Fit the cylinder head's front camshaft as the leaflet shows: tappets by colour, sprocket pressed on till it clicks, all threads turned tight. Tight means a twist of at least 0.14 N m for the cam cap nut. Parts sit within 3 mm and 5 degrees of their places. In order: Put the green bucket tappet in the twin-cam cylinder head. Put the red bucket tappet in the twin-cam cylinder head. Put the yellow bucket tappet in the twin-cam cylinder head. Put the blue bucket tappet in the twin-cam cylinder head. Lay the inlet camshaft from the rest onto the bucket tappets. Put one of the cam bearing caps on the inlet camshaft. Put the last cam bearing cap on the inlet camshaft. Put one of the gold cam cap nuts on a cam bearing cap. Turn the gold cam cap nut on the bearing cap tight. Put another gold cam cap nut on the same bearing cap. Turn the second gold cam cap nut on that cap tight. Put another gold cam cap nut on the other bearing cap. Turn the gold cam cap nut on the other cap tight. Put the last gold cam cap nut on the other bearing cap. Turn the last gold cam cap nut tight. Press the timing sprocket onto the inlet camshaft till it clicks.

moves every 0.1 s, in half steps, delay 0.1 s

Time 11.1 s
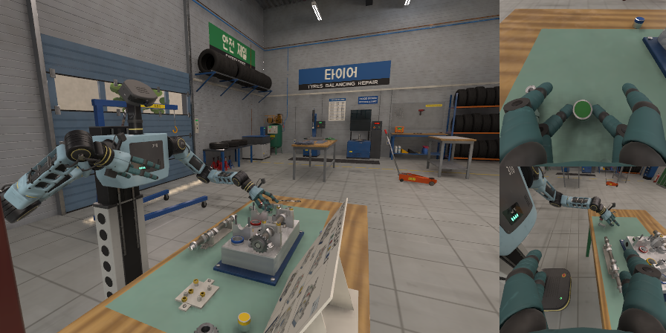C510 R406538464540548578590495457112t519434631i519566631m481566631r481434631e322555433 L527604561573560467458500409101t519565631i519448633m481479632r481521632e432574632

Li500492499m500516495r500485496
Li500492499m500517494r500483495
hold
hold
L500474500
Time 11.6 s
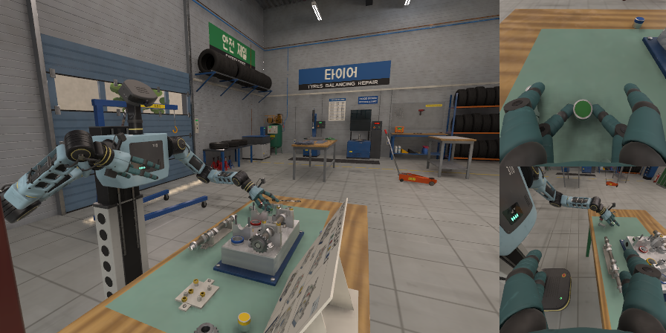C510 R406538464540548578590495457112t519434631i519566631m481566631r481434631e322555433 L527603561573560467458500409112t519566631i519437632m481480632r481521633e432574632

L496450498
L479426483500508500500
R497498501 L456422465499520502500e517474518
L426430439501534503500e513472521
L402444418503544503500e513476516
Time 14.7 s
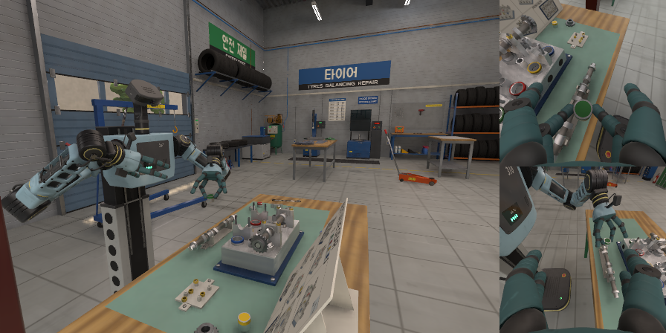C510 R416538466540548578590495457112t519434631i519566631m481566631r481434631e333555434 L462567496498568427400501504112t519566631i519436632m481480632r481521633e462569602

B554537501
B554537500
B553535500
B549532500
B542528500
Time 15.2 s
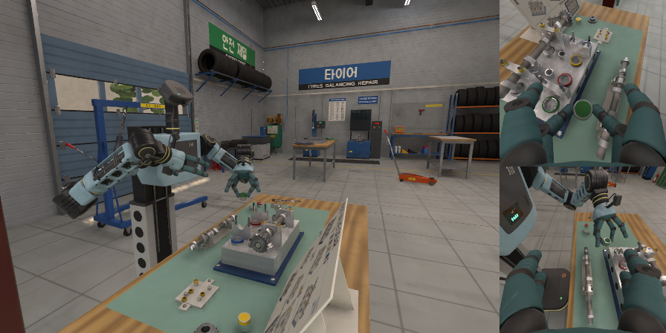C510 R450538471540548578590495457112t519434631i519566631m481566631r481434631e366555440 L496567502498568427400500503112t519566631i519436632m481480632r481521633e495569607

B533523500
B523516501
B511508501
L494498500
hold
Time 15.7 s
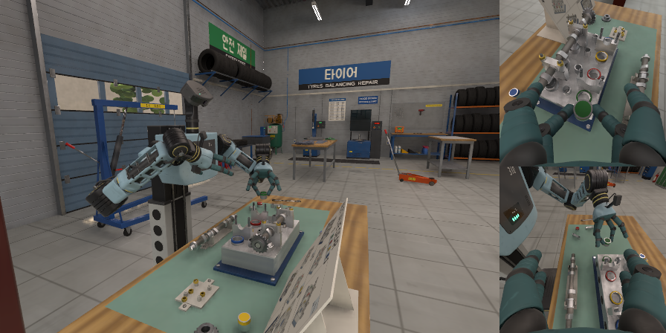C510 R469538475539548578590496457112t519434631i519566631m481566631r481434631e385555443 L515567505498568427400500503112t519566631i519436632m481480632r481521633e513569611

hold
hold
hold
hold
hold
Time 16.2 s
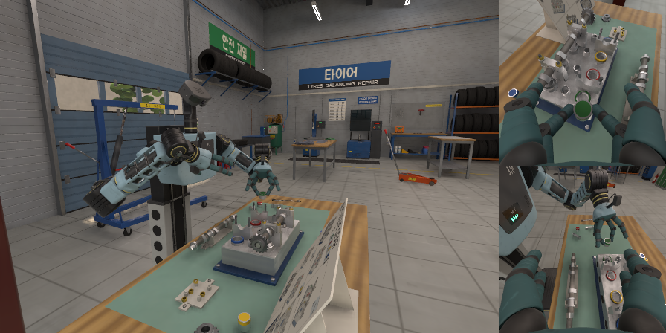C510 R468538474540548578590495457112t519434631i519566631m481566631r481434631e384555443 L514567505498568427400500503112t519566631i519436632m481480632r481521633e513569611

hold
hold
hold
L499518502
L498536499500502500500
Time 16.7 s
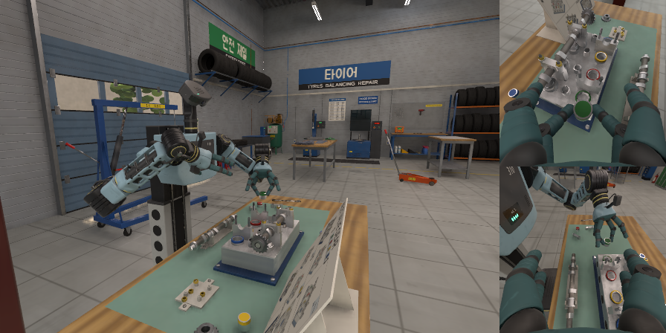C510 R468538475540548578590495457112t519434631i519566631m481566631r481434631e384555443 L514567505498568427400501503112t519566631i519436632m481480632r481521633e513569611

L499546497
L499544497497502501500
L500530500
hold
L498504504500500500500
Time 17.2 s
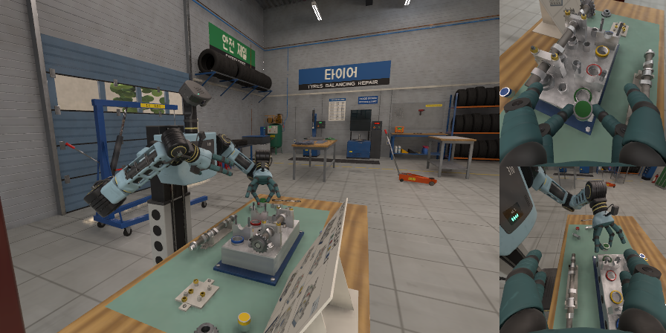C510 R468538475540548578590495457112t519434631i519566631m481566631r481434631e384555443 L514575504497568427400500504112t519566631i519436632m481480632r481521633e510572613

hold
hold
L497504481507500499500
L496510462512500498500
L495516448516500498500
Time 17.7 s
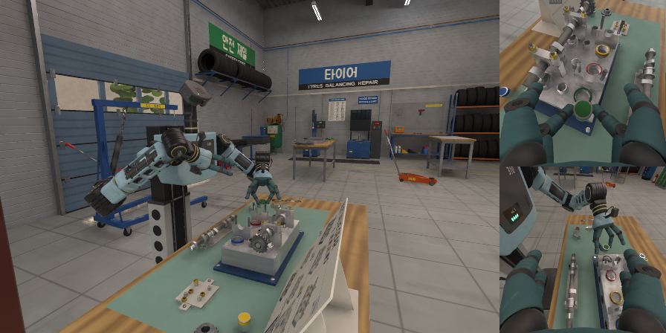C510 R468538475540548578590495457112t519434631i519566631m481566631r481434631e384555443 L514576503497569428400500504112t519566631i519436632m481480632r481521633e510572612

L496518451513500499500
L497520464511500500500
L497522481
L499520493
L498516499
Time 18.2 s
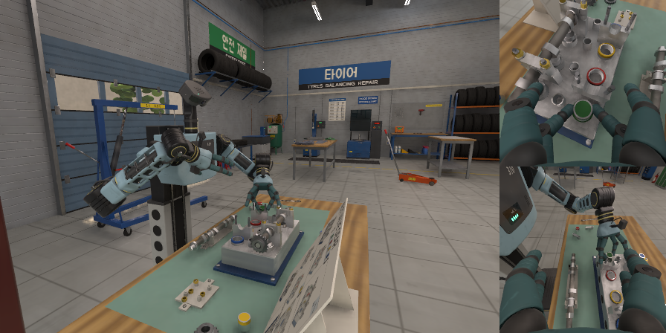C510 R468538474540548578590495457112t519434631i519566631m481566631r481434631e384555443 L513580494497575434400500505112t519566631i519436632m481480632r481521633e511571601

L500510500498500499500
L500506500496500498500
L500504500489500500500
L498504504483500499500
L499506508478500502500
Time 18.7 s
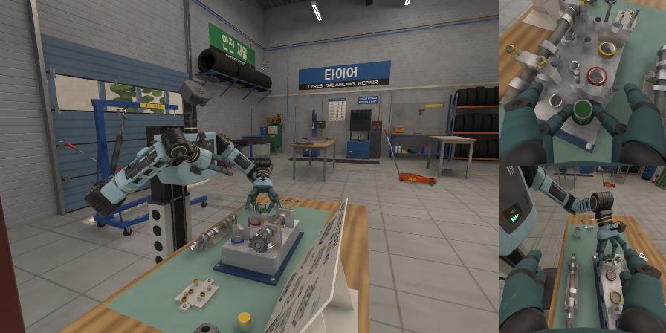C510 R468538474540548578590495457112t519434631i519566631m481566631r481434631e384555443 L513583494497573432400500505112t519566631i519436632m481480632r481521633e510572601

L499506513476500501500
L499510513478500502500
L500510511482500501500
L499510508489500500500
L500508506494500500500
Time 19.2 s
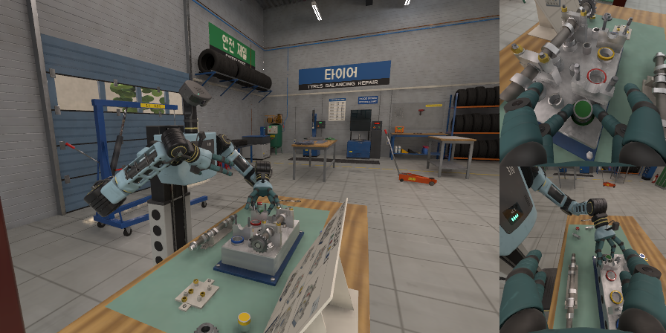C510 R468538475540548578590495457112t519434631i519566631m481566631r481434631e384555443 L513584495496562422400500505112t519566631i519436632m481480632r481521633e506576609

hold
hold
hold
Li500498499m500492500r500507500
Lm500485500r500512500
Lm500484499r500517499
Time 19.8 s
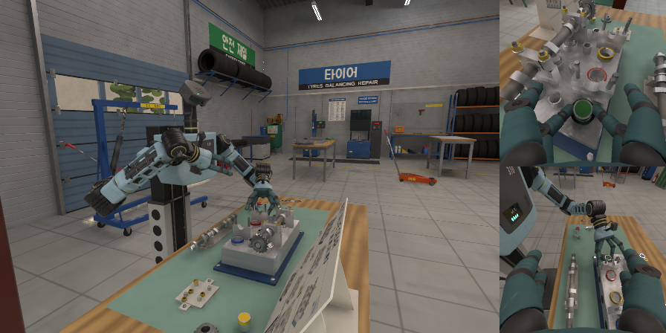C510 R468538475540548578590495457112t519434631i519566631m481566631r481434631e384555443 L513585495497561421400500505112t519566631i519436631m481480632r481521633e505577611

Li500499500m500487499r500518499
Lm500499499r500503499
Lm500505499r500495499
Lr500491499
Lm500505500
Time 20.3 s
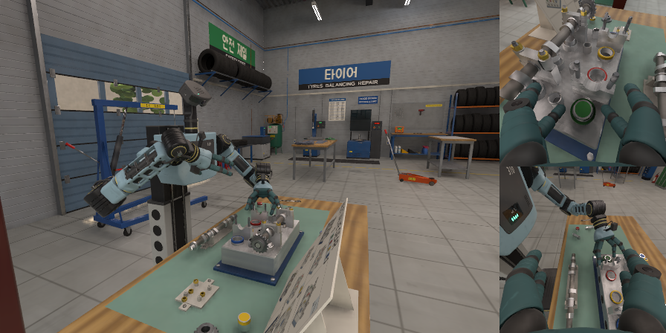C510 R468538475540548578590495457112t519434631i519566631m481566631r481434631e384555443 L513585495497561421400500505112t519566631i519434631m481467631r481535632e505577611

hold
hold
L499476502
L502452505500498500500
L518434520498492499500
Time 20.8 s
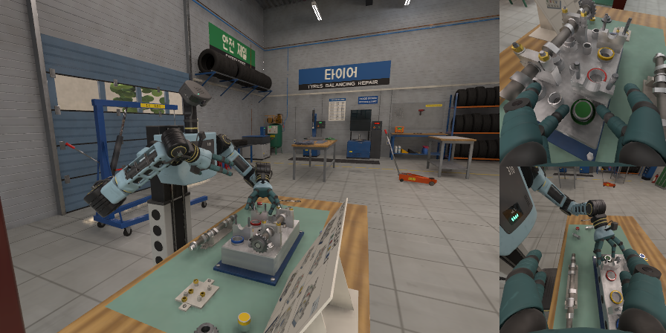C510 R468538475540548578590495457112t519434631i519566631m481566631r481434631e384555443 L513584495496561421400500505112t519566631i519434631m481472631r481529631e505577611

L539434542497484501500
L570454572496472500500
L591476594494462500500e495488585
L605496608494456500500
L610504612492454499500
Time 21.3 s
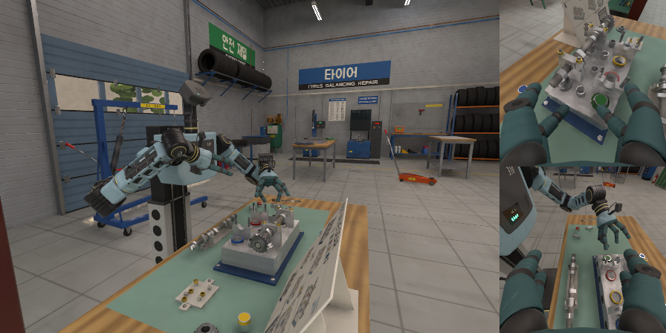C510 R468538475540548578590495457112t519434631i519566631m481566631r481434631e384555443 L525574507509559420401500488112t519566631i519434631m481472631r481529631e507574617

L611506613493454497500
L612506611493454497500
L614506612493452495500
L614506612493452495500
L614506612495452496500
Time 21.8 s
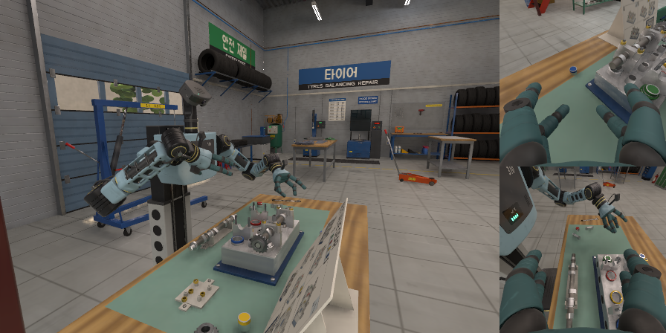C510 R468538475540548578590495457112t519434631i519566631m481566631r481434631e384555443 L549575529536554424410499457112t519566631i519434631m481472631r481529631e502572636

L612506611495452496500e478484549
L612508611495452496500
L612508611494452493500
L607506607494454493500
L600506599496458494500
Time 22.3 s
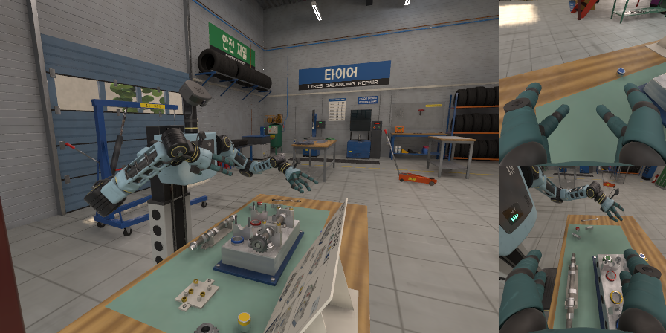C510 R468538475540548578590495457112t519434631i519566631m481566631r481434631e384555443 L573576552560550438428499430112t519566631i519434631m481472631r481529631e497569646

L579506580498466495500
L558504559500474496500
L534504533499484497500
hold
L504500506
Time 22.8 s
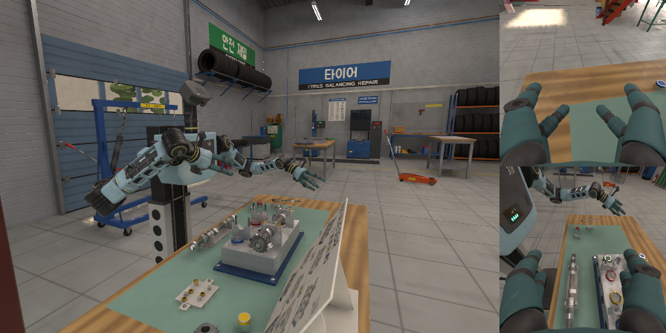C510 R468538475540548578590495457112t519434631i519566631m481566631r481434631e384555443 L587577565573547450443500418112t519566631i519434631m481472631r481529631e495570647

hold
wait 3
R505498504500502500500
R515498511501504503500e515502495
R531496519501506503500e528504490
R544496529500508504500e540504486
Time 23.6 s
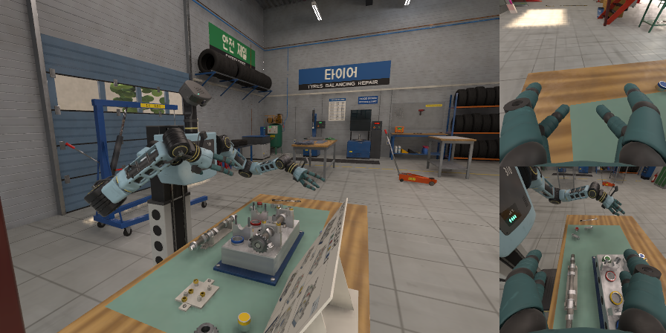C510 R470538475540548578590496456112t519434631i519566631m481566631r481434631e385555443 L587577566573547450444500417112t519566631i519434631m481472631r481529631e495570647

R558492539500510504500e551502482
R565488548500512504500e560496479
R572484556500516504500e567492478
R576482564498518504500e572484478 Le503494503
R575480570497518503500e576472477
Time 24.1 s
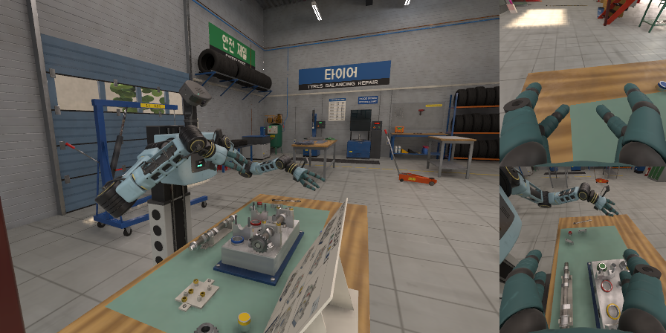C510 R482536484544550575586500449112t519434631i519566631m481566631r481434631e395554439 L587577566573547450444500417112t519566631i519434631m481472631r481529631e495570646

R571478575496518500500e576464479
R565478572494518500500e569460481
R558480569493518497500e561452482
R548482563493518497500e552446485
R541486554493516495500e538446486
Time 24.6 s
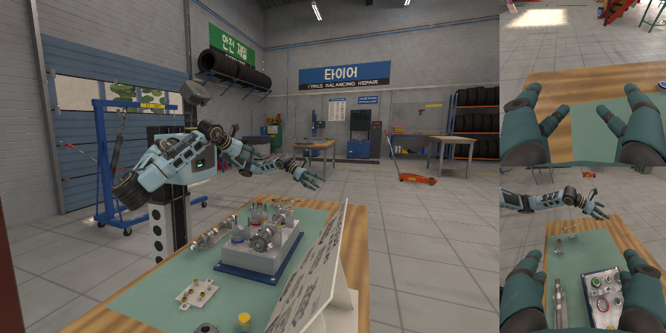C510 R497532498552554566579498439112t519434631i519566631m481566631r481434631e410547434 L587577566573547450444500417112t519566631i519434631m481472631r481529631e496569647

R532488543495516496500e532450491
R525490534496512494500e522456494
R517492527498510495500e515468495
R510496517497506497500e512474498
hold
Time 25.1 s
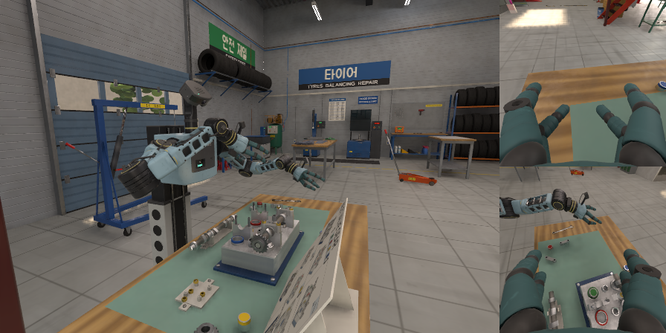C510 R504531506560554559573494432112t519434631i519566631m481566631r481434631e417538433 L587577566573547450444500417112t519566631i519434631m481472631r481529631e496569647

hold
R497498501
hold
hold
hold
hold
R496498500
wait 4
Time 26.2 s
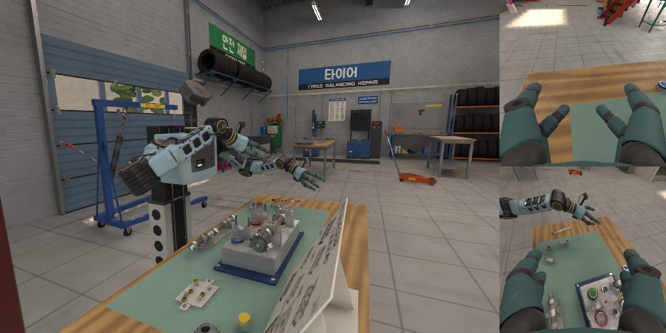C510 R504530506560555558573493432112t519434631i519566631m481566631r481434631e417536432 L587577566573547450444500417112t519566631i519434631m481472631r481529631e495569647

R500502504
R511514511502500501500
R528532527503498503500
R546556545505498509500e568542519
R562580571504496512500e596562535
R568604597505496515500e612578555
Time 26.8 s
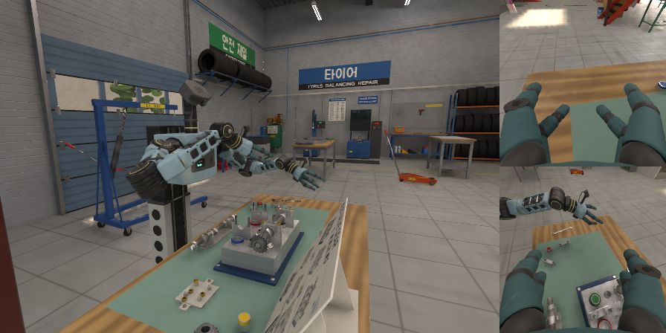C510 R509536511558555560573496432112t519434631i519566631m481566631r481434631e423538434 L587577566573547450444500417112t519566631i519434631m481472631r481529631e496569647

R567620631502494516500e620586575
R554630663500494515500e619594599
R536628690497492512500e616594623
R514618709495490507500e601590639
R492600715496488500500e583580646
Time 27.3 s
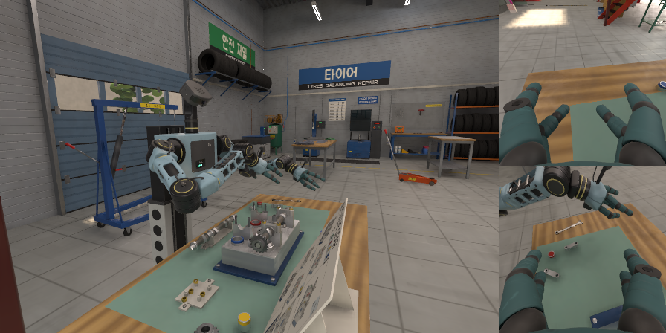C510 R521561540548561563577505436112t519434631i519566631m481566631r481434631e446555449 L587577566573547450444500417112t519566631i519434631m481472631r481529631e496569647

R473576707495488496500e563566647
R462552688497490492500e546550636
R459530656499492491500e530536616
R463514617499494491500e518524587
R473506571
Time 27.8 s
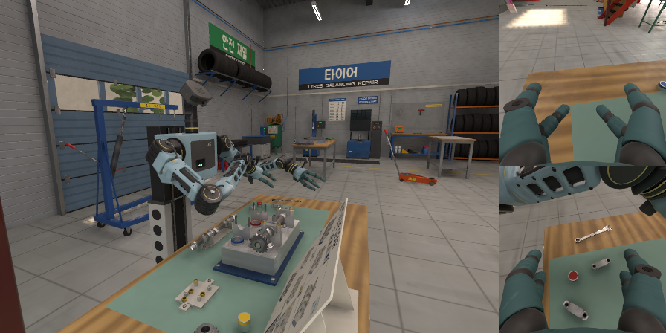C510 R516575579545561565581502442112t519434631i519566631m481566631r481434631e460568478 L587577566573547450444500417112t519566631i519434631m481472631r481529631e496569647

R484500534
hold
hold
hold
R497504501t500502500i500498500m500498500r500502500
R497510501t500512500i500488500m500488500r500512500
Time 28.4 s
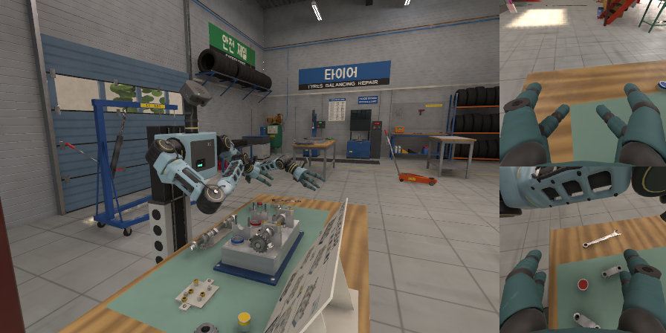C510 R514575586546560565582500443112t519434631i519566631m481566631r481434631e461570485 L587577566573547450444500417112t519566631i519434631m481472631r481529631e496569647

R498518499
R498524499t500511500i500489500m500489500r500511500
R498528499t500511499i500490499m500490499r500510499
R498532499t500511500i500489500m500489500r500511500
R498536499501498498500t500511500i500489500m500489500r500511500
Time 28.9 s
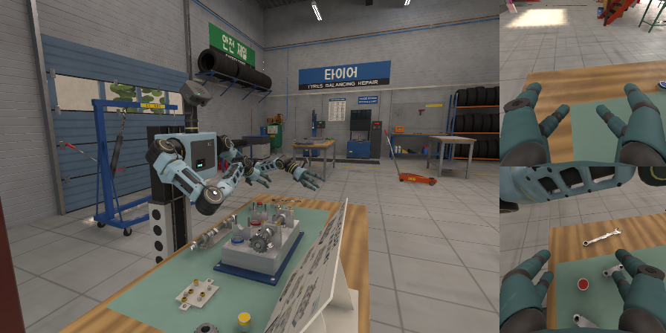C510 R514579586545560565582500443088t519448631i519553631m481553631r481447631e460571484 L587577566573547450444500417112t519566631i519434631m481472631r481529631e496569647

R498538499t500512500i500488500m500488500r500512500
R498536499t500512500i500489500m500489500r500511500
R498532499t500505500i500489500m500489500r500511500
R496526498t500505500i500495500m500495500r500505500
R496522498i500495500m500495500r500505500
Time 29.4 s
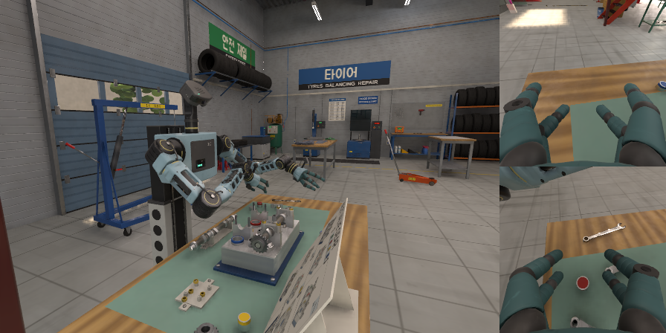C510 R514586586545560566583500444055t519465631i519537631m481537631r481463631e457574484 L587577566573547450444500417112t519566631i519434631m481472631r481529631e496569647

R498516499t500510499i500488498m500488498r500512498
R498512499t500501500i500498500m500498500r500502500
R498508499
hold
hold
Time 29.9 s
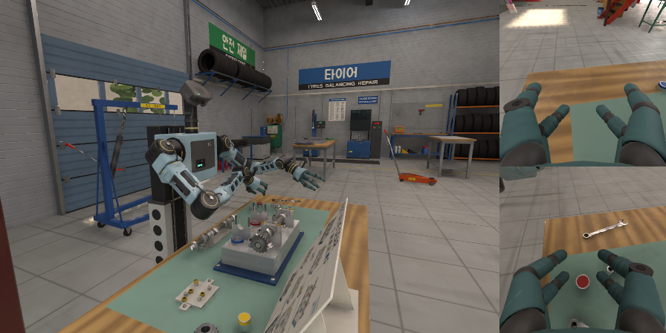C510 R514590586545560566583500444044t519470631i519530631m481530631r481470631e456575484 L587577566573547450444500417112t519566631i519434631m481472631r481529631e496569647

Ri500501500m500501500r500499500
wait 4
R496498498
hold
hold
hold
R500522500
R499544502e493508501
R501558503499502502500e488512502
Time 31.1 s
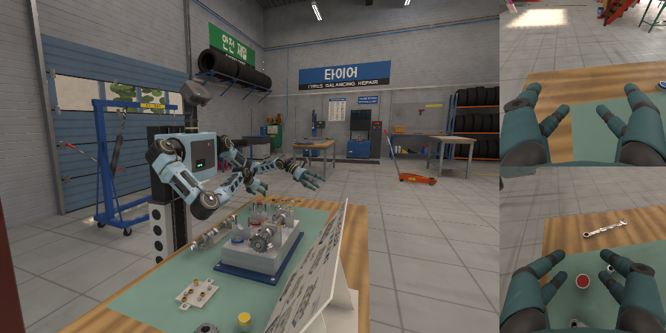C510 R514592586545560566583500444048t519468631i519532631m481532631r481468631e455576484 L587577566573547450444500417112t519566631i519434631m481472631r481529631e496569647

R499556502e488512504
R499548502e488512504
R498542499e488510502
R498528499
hold
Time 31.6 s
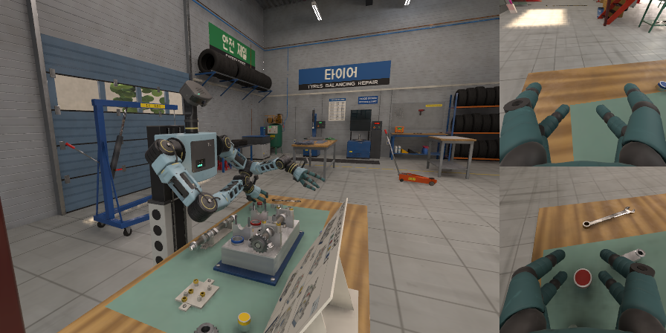C510 R515603587545561565582500443048t519468631i519532631m481532631r481468631e453578484 L587577566573547450444500417112t519566631i519434631m481472631r481529631e496569647

hold
hold
hold
Rt500481500i500518500m500486500r500514500
Rt500476501i500516501
Rt500477501
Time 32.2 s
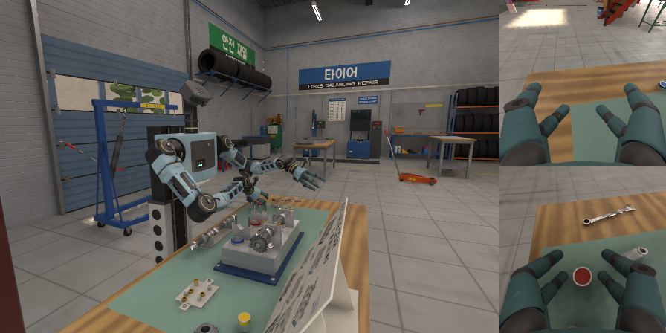C510 R515604587545561565582500443062t519460632i519538632m481527632r481473632e452579484 L587577566573547450444500417112t519566631i519434631m481472631r481529631e496569647

Rt500482500i500510501
Rt500487499i500509501m500495499r500506499
Ri500509500m500492498r500509498
Ri500509500m500489497r500511497
Ri500509499m500487496r500513496
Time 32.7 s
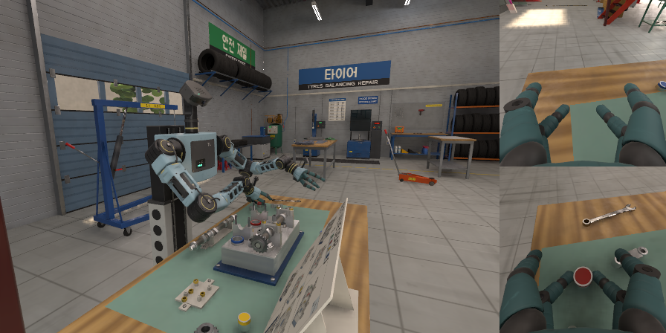C510 R515604587545561565582500443104t519434631i519555633m481521632r481479632e452579484 L587577566573547450444500417112t519566631i519434631m481472631r481529631e496569647

Ri500509499m500484495r500515495
Ri500507499m500483494r500517494
hold
hold
R496472498
R497444497
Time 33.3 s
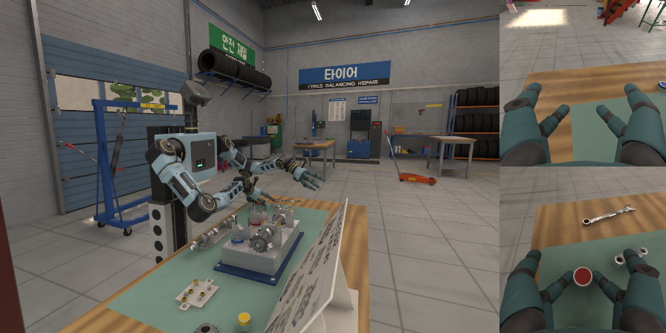C510 R515604587545561565582500443112t519434631i519565632m481520632r481480632e452579484 L587577566573547450444500417112t519566631i519434631m481472631r481529631e496569647

R495412485
R492392471500502500500e525468476
R491374449500504500500
R488364428497506501500
R487360415497506501500
